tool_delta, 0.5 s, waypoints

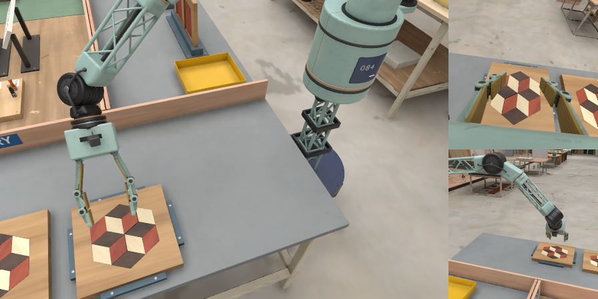R -274 776 421, 23 70 -67, -94 -1 -33, 100. Base. Camera 928, 4 76 65, 100 -5 0

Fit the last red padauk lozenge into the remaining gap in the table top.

R502491458502499500500 B500500500
